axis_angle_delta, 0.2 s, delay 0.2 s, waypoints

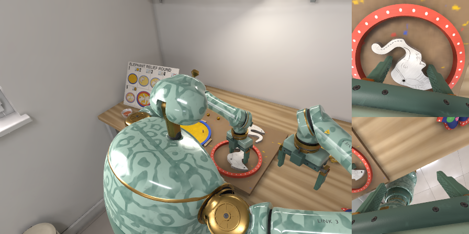R 417 -228 996, 0 0 -100, 0 -100 0, 110. L 459 50 832, -1 0 -100, -4 -100 0, 76. Base. Camera -104 -430 1597, 40 71 -58, 81 -57 -13

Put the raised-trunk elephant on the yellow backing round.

right position: 0.0 0.0 0.0
left position: 0.0 0.0 0.0; rotation: -0.35 -0.91 0.23 0.1; gripper: 5.3
base: 0.0 0.0 0.0
